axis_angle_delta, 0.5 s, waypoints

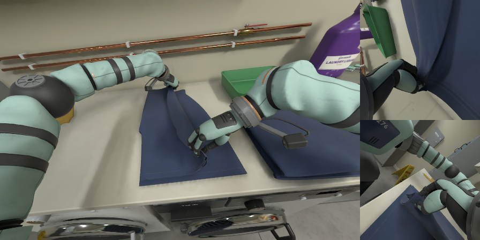R 418 33 75, -9 28 -96, -38 88 29, 0, tips 11 37 102, 18 47 105, 3 49 105. L 781 237 47, 60 47 -65, -33 88 34, 0, tips 11 -39 101, 18 -50 104, 3 -50 104. Base. Head 15 24. Camera 254 24 330, 70 24 -67, 24 -97 -8

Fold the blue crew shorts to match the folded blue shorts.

right position: 0.5 -2.1 -3.9; rotation: 0.95 0.31 -0.03 5.6; thumb: 0.6 2.8 -1.7; index: -0.2 -2.2 -1.1; middle: 0.1 -1.2 -0.6
left position: 0.0 -0.6 -1.6; rotation: 0.95 0.31 -0.10 9.0; thumb: 0.6 -2.6 -1.7; index: -0.1 2.1 -1.0; middle: 0.1 1.0 -0.5
base: 0.0 0.0 0.0
head: -0.2 0.8
